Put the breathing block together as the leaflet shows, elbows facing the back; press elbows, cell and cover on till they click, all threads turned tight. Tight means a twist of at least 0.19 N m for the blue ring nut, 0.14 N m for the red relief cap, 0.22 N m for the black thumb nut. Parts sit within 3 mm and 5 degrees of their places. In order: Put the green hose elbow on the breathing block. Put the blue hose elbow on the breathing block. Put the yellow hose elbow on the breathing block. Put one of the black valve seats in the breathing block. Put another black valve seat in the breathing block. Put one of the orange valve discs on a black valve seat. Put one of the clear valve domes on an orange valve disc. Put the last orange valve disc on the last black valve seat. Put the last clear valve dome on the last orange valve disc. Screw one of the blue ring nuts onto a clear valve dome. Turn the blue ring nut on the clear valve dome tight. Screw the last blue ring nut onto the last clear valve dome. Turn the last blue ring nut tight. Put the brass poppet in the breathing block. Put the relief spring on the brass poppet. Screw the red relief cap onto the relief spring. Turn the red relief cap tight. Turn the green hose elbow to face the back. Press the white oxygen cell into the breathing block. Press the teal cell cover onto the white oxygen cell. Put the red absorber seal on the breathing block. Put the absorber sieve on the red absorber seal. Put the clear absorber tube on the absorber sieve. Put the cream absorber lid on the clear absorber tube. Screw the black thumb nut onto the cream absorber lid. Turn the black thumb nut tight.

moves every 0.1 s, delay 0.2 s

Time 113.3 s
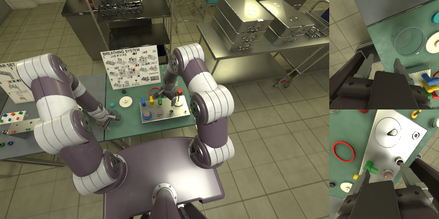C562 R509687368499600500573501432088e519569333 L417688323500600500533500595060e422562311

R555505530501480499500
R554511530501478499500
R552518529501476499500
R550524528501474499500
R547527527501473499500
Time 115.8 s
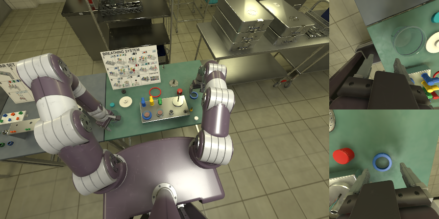C562 R563708399500600500598500517088e554603348 L417688322500600500533500595060e421562311

R497512499500499500500
R495521499
R495526500
R496524499
R499516499
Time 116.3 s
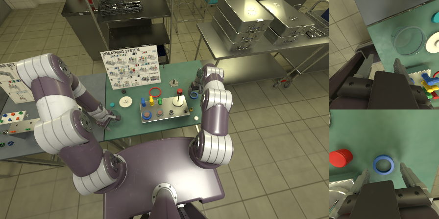C562 R561714399500600500598500518088e553608349 L417688322500600500533500595060e421562311

R500508499
hold
hold
hold
R500499499500500500469
hold
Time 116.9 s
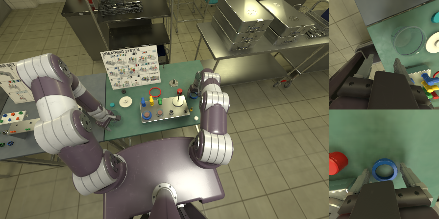C562 R561721399500600500598500518088e553616349 L417688322500600500533500595060e421562311

hold
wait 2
R500498499
R500492499
R499484498500499500500
R497471497500496500500
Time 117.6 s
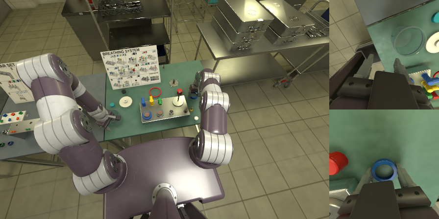C562 R561721399500600500598500518067e553616349 L417688322500600500533500595060e421562311

R493460494500491500500
R486449490499481500500
R480444486499472499500
R476442483499466499500
R474443481499463500500
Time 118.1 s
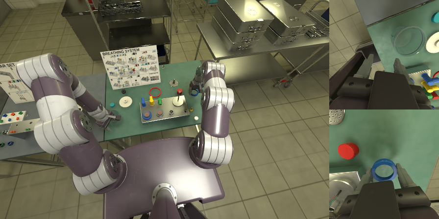C562 R558705397500600501595500532067e551597348 L417688322500600500533500595060e421562311

R473446480498462500500
R471451479498461500500
R469458478499461500500
R468466478499461500500
R466476476499460500500
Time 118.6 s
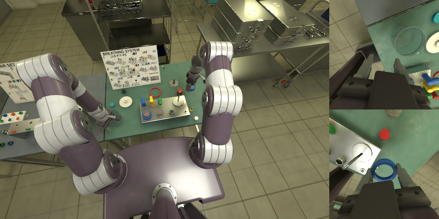C562 R545676388501600501554499584067e543569338 L417688322500600500533500595060e421562311

R465485475499460500500
R464493474499460500500
R464501474499461500500
R464509474500461500500
R464516473500460501500
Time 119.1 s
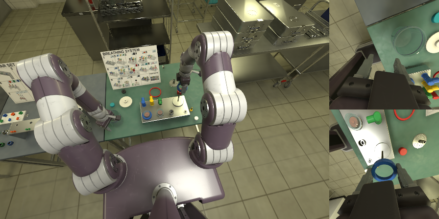C562 R527665376501600500485500599067e533557328 L417688322500600500533500595060e422562311

R464522473499460501500
R464527474499460500500
R465532475500461500500
R467534475500462501500
R471532478500466501500
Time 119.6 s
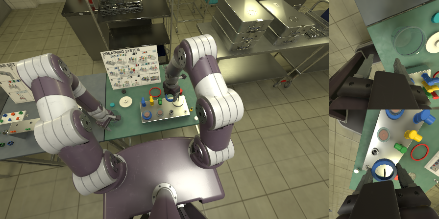C562 R508674363501600500423501564067e521559326 L417688323500600500533500595060e422562311

R477527482500472501500
R484519487500480501500
R490512491501487501500
R495506495500492501500
R497503497500496500500
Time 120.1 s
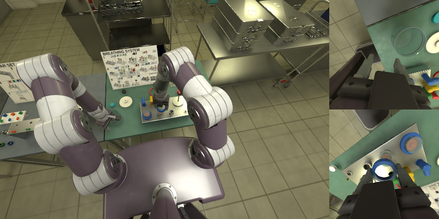C562 R495689353501600500401501515067e510569327 L417688322500600500533500595060e422562311

hold
hold
hold
hold
hold
hold
